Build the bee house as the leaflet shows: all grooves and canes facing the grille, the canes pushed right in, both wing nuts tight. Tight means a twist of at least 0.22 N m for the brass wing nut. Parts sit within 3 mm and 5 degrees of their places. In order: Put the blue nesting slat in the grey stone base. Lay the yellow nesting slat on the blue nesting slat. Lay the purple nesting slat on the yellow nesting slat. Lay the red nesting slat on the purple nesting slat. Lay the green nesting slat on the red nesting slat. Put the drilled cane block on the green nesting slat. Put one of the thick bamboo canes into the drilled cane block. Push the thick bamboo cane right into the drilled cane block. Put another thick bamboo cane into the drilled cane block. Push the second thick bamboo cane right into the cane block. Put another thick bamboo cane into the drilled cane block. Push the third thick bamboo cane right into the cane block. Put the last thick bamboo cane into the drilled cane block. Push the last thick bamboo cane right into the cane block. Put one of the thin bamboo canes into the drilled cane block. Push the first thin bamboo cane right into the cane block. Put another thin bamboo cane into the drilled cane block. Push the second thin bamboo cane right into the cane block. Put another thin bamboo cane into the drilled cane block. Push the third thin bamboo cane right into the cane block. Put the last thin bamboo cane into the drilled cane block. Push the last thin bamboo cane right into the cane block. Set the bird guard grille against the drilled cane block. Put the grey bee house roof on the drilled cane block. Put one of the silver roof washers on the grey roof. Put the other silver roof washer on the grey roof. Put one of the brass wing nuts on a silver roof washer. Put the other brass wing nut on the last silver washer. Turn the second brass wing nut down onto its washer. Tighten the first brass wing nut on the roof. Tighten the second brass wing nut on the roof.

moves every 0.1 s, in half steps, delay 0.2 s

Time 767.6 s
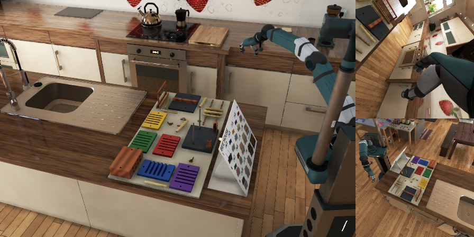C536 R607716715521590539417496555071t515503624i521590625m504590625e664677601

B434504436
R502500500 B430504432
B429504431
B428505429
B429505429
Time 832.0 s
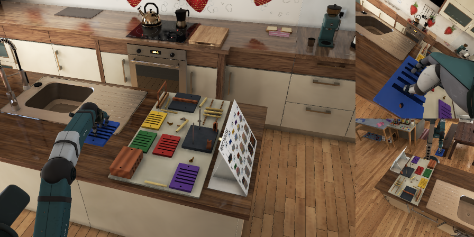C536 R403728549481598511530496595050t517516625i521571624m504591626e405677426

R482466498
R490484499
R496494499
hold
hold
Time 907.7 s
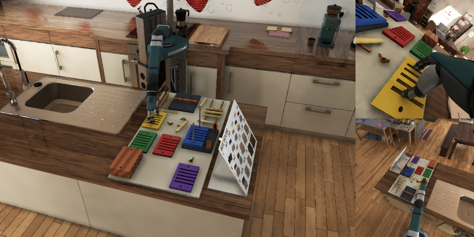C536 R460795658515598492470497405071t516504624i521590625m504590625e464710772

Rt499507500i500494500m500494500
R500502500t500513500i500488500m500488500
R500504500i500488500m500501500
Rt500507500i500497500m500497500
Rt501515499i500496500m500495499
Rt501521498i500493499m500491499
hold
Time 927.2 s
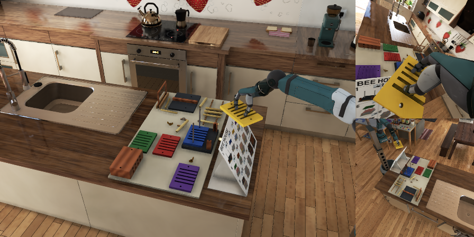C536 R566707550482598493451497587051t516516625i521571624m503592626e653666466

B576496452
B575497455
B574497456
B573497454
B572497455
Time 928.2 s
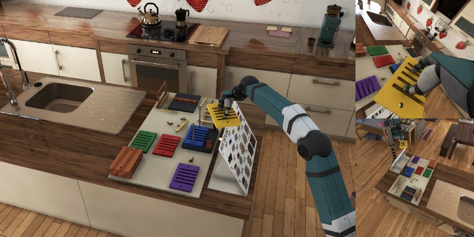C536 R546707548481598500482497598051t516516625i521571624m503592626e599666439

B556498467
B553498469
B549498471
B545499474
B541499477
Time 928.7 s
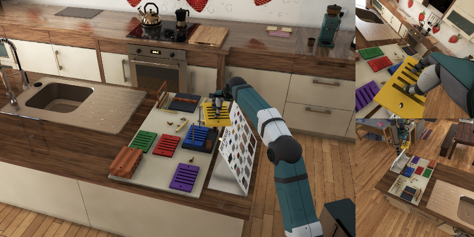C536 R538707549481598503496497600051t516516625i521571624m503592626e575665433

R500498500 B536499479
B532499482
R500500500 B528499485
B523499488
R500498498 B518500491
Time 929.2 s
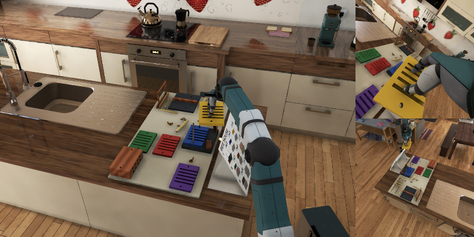C536 R532707550481598505507497600051t516516625i521571624m503592626e559666432

B513500494
B508500496
R502500500 B504500496
B509500492
B521499483
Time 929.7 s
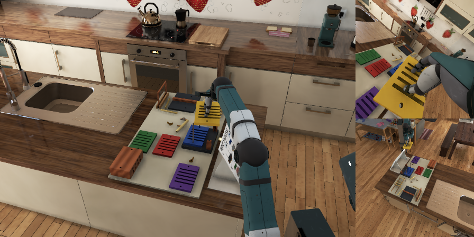C536 R528707551481598505510497599051t516516625i521571624m503592626e552665431

B537499476
R492500499 B549499473
B556499468
B556498464
B552498465
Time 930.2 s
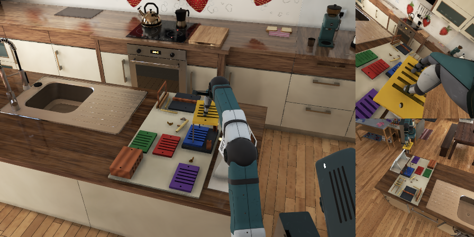C536 R527707553482598507517497598051t516516625i521571624m503592626e541665432

B544499472
B532499482
R502498498 B516500491
hold
R506498499
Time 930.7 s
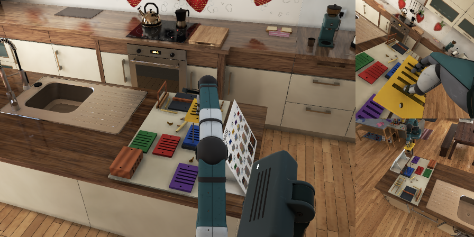C536 R521707556483598509528497596051t516516625i521571624m503592626e522665434

hold
hold
hold
hold
hold
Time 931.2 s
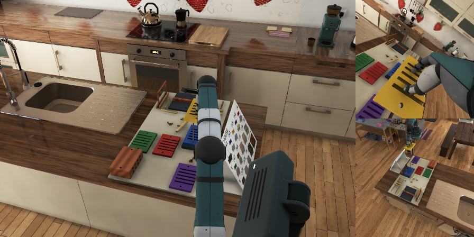C536 R520707556482598509528497596051t516516625i521571624m503592626e521665434

hold
hold
R492498499 B499500499
R480498499500498500500 B496500495
R476500499500496500500 B493500491
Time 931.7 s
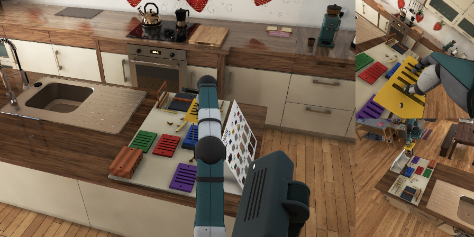C536 R521707556483598509529497596051t516516625i521571624m503592626e521665434

R484500500 B493500490
R492498501500500502500 B495500494
R490498501
R486500498500498500500
R488500498
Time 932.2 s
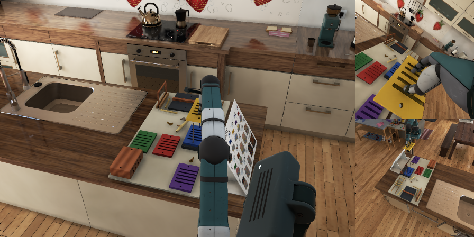C536 R524707556482598509529497596051t516516625i521571624m503592626e524666434

R492498499
hold
hold
hold
hold
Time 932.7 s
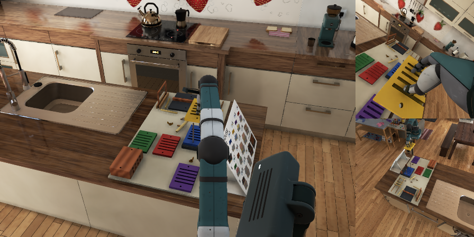C536 R521707556482598508528497596051t516516625i521571624m503592626e523665434

R488502496500498500500
R471506494500496500500
R445514489500490500500
R422520483500486500500
R404524479500484500500
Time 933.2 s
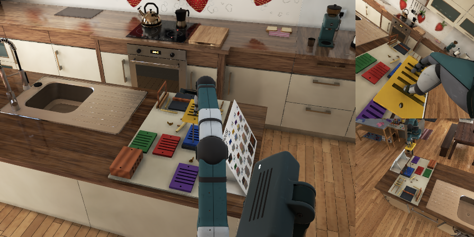C536 R517708555481598508526497597051t516516625i521571624m503592626e522665434

R396524478500482500500
R392528477500482500500
R390528477500482500500
R390526477500482500500
R390526477500482500500
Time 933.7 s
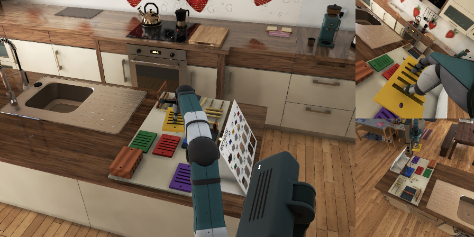C536 R491715549481598505510497599051t516516625i521571624m503592626e515663430

R390528477500482500500
R390526477500482500500
R390526477500482500500
R390526477500482500500
R390526475500482500500
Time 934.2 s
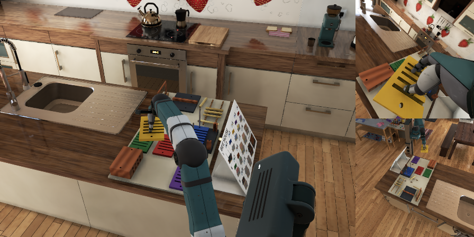C536 R465722544481598502495497600051t516516625i521571624m503592626e506664430

R390528475500482500500
R390528477502482502500
R390528477502484502500
R390526475500484500500
R390526475500484500500
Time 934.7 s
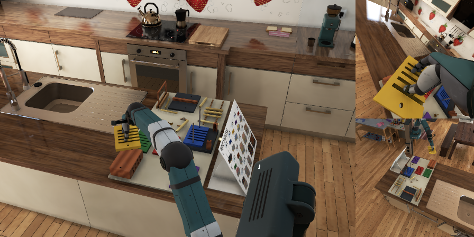C536 R436730538481598499478497597051t516516625i521571624m503592626e495669433

R390526477500484500500
R392528475502484500500
R400526478502486502500
R410522480500488502500
R433516485500492500500
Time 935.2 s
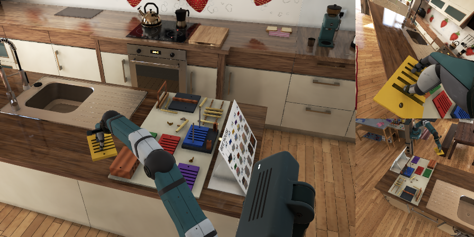C536 R405738531481598496462497592051t516516625i521571624m503592626e482680437

R459510490502494500500
R481502493
hold
hold
hold
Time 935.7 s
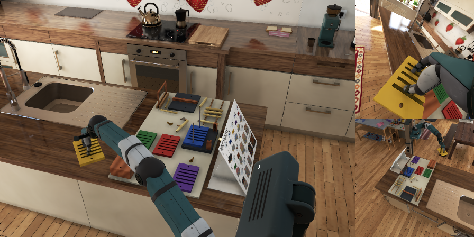C536 R392741529481598495456496590051t516516625i521571624m503592626e474690439

B499500499
B493500489
B481500472
R508496503 B468501454
B459502441
R506496501 B457503437
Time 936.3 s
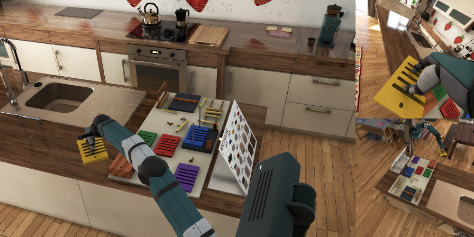C536 R399741533482598496459496591051t516516625i521571624m503592626e480690440

B460502442
B467502454
R496500497500500500500 B479501470
R498500500 B492501486
R492502499 B499500486
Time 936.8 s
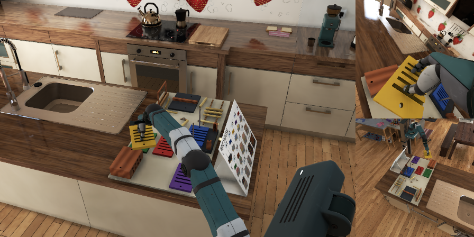C536 R456741554481598500479496598051t516516625i521571624m503592626e514690446

B500500471
R506498503 B500500456
R510496503 B500500453
R500500500 B500500463
B501500480
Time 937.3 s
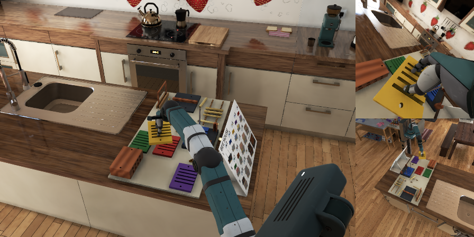C536 R476741562481598502489496599051t516516625i521571624m503592626e523690450

R498498498 B506500489
R498498498 B518500482
R498502502 B532500467
R497504506 B545499453
B553498442
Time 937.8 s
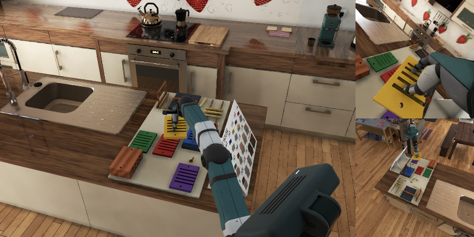C536 R492740570481598504498496600051t516516625i521571624m503592626e528690455

B559497436
R502500500 B560497436
B557497440
B549498447
B538498459
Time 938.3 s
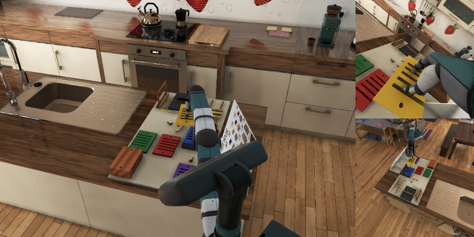C536 R511741598482598507519496598051t516516625i521571624m503592626e522690476

B525499473
R501496496 B511500489
R496496497
hold
hold
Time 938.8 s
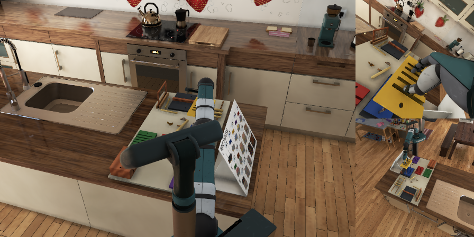C536 R526741612483598509532497595051t516516625i521571624m503592626e521690490

hold
hold
hold
hold
hold
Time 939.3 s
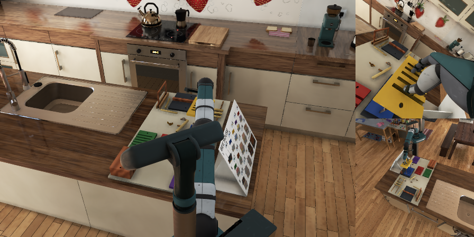C536 R525741612483598509532496595051t516516625i521571624m503592626e521690490

R494508499
R488516498500498500500
R480530497500496500500
R476540497500496500500
R480534497500496500500
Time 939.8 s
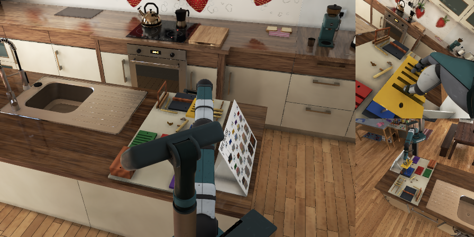C536 R523744612483598509531496595051t516516625i521571624m503592626e520690490

R486522498
R492510499500498500500
hold
hold
hold
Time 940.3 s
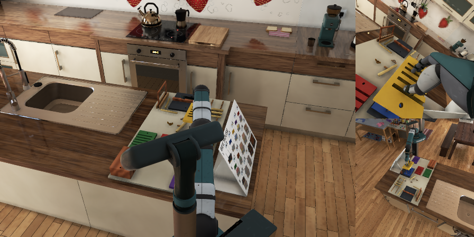C536 R520750611483598509529496596051t516516625i521571624m503592626e519690490

R500502500
R498506502
hold
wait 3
R502500498
hold
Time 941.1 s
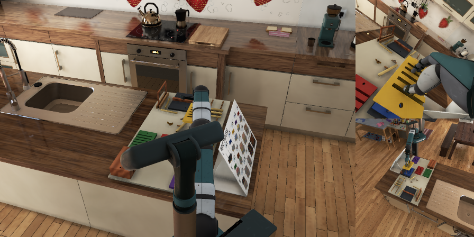C536 R519751612483598509529496596051t516516625i521571624m503592626e519690491

hold
hold
R500502500
R500512500e500512500
R500520500e500520500
R500516500e500518500
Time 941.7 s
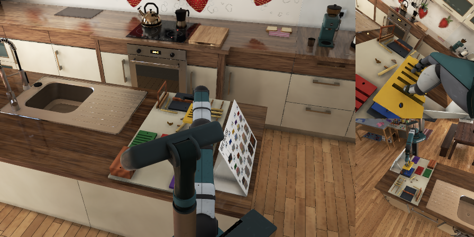C536 R520752612483598509529496596051t516516625i521571624m503592626e519690491

Re500508498
hold
hold
hold
hold
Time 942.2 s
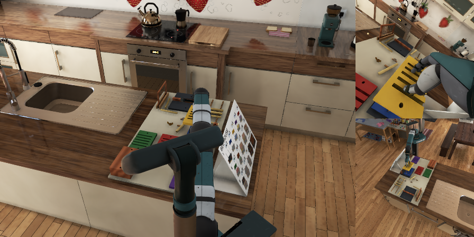C536 R520755612483598509529496596051t516516625i521571624m503592626e519693491

R500506500e500508498
R500518500e500520498
R500532500e500532498
R500544500e500538500
R500548500e500540500
R500544500e500538500
R500536500e500536498
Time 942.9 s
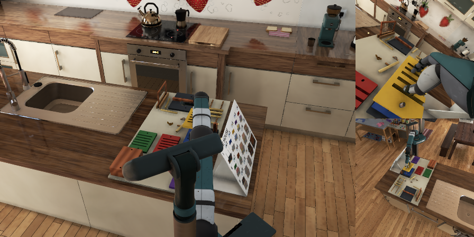C536 R520761612483598509529496596051t516516625i521571624m503592626e519700491

R500532498e500536498
R500536500e500538498
R500538500e500538500
R500536500e500536498
R500534500e500536498
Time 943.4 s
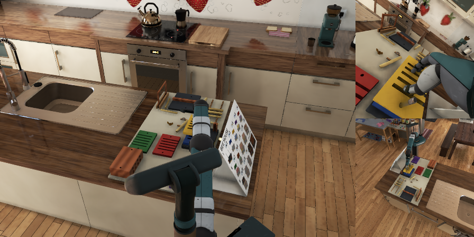C536 R520772612483598509529496596051t516516625i521571624m503592626e519710491

R500534500e500536498
R500536500e500536498
R500534500e500536498
R500526498e500534498
R500514498e501526496
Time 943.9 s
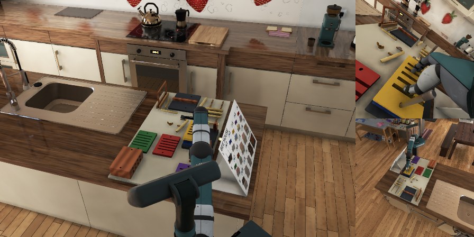C536 R519782612483598509529496596051t516516625i521571624m503592626e519720491

hold
hold
hold
hold
hold
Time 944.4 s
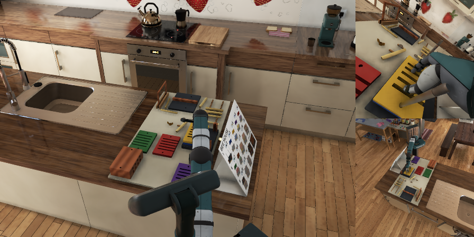C536 R519786612483598509529496596051t516516625i521571624m503592626e519725490

R500500500t500512498i500503500m501488498
Rt499501500i500510501m501493499
Rt499491500i500516501m501497499
R500500500t499488500i500514501m500499500
Rt499488499m500499500
hold
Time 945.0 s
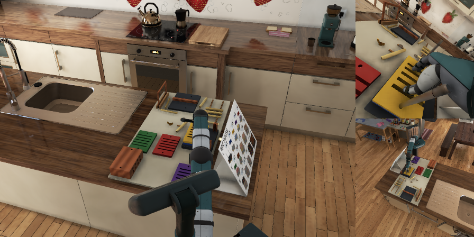C536 R520786612483598509529496596061t516512625i521584626m504591625e519725491

hold
Rt499494500
Rt499494500
Rt499493500
hold
Rt500492499
hold
R500498498
R498488498t499491499e500482498
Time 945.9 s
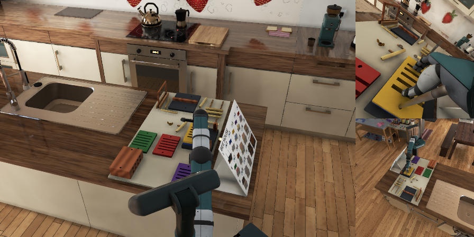C536 R520786612483598509529496596069t515506625i521589626m504590625e519725491

R500472500t500499500e500466498
R500458500t500503501e500454500
R500450498t500505501e500452498
R500444500t500504500e500452498
R500448500e500454498
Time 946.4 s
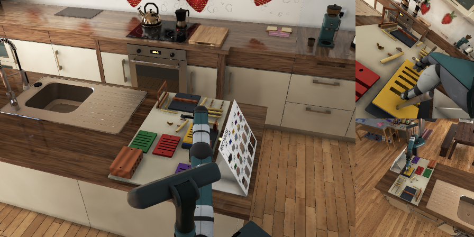C536 R519780612483598509529496596075t515500624i521589626m504590625e519719491

R500456500e500454500
R500456500e500454500
R500454500e500454500
R500454500e500454500
R500454500e500454500
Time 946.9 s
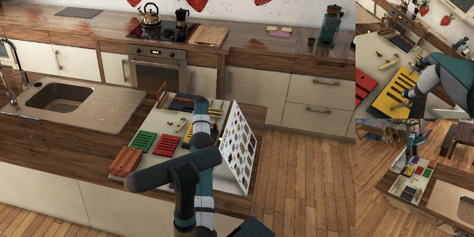C536 R519765612483598509529496596071t515504624i521589626m504590625e519707490

R500454500e500454500
R500456500e500454500
R500464500e500456500
R500478500e500466500
R500492500
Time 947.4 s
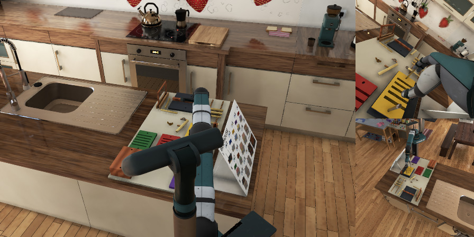C536 R519753612483598509529496596071t515504624i521589626m504590625e519694490

R500498500
hold
hold
hold
R500494488500498498500
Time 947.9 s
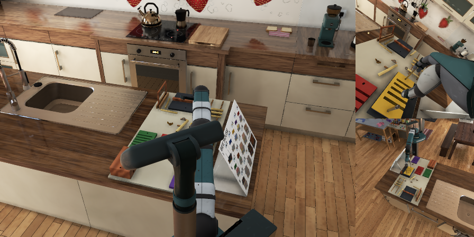C536 R519751612483598509529496596071t515504624i521589626m504590625e519690491

R500490474
R501480448501496496500
R500474425499494496500
R500474407497494494500
R500482397497492494500
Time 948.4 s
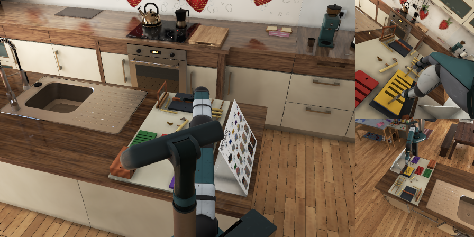C536 R520749606485598509527495596071t515504624i521589626m504590625e519682486

R500490393497492494500
R498494393495492493500
R499498391495492493500
R499500391495492493500
R500506393495492493500
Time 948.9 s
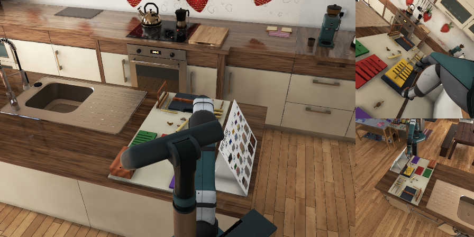C536 R520745579490599507520495598071t515504624i521589626m504590625e518662465

R500516395495492493500
R499536403497494494500
R500554413497494496500
R499574429497494496500
R500590443497496496500
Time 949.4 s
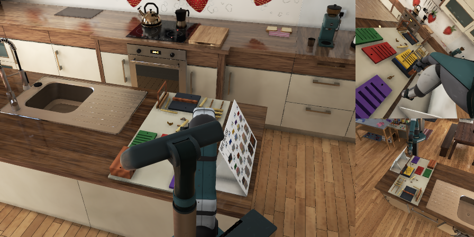C536 R520750548496600505513496599071t515504624i521589626m504590625e517651444

R500598454496498497500
R501598460496498497500
R501592464498498498500
R500582468500498498500
R501560476500498498500
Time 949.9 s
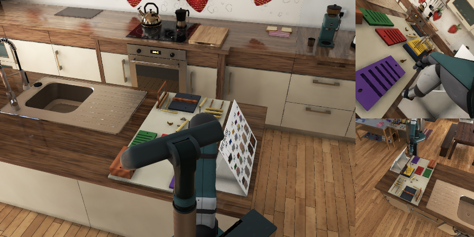C536 R520772535499600502509498600071t515504624i521589626m504590625e517653448

R500536484
hold
R500504498
hold
hold
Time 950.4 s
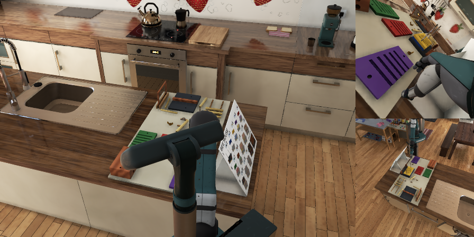C536 R520786530500600502508498600071t515504624i521589626m504590625e518657457

B499500501
B491500511
B478499528
R501498496 B465499546
R501496494 B459498554
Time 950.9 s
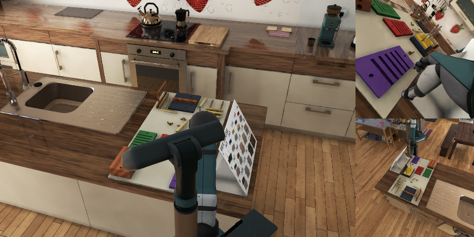C536 R519787528500600502506498600071t515504624i521589626m504590625e518657456

B461498552
B471499538
B486499518
R497502504 B496500514
B501500524
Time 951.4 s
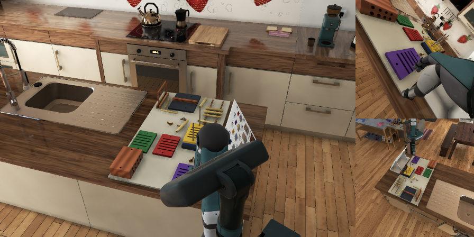C536 R513786512500600503491497600071t515504624i521589626m504590625e523657441

B501500538
B500500542
B499500534
B501500517
B510500512
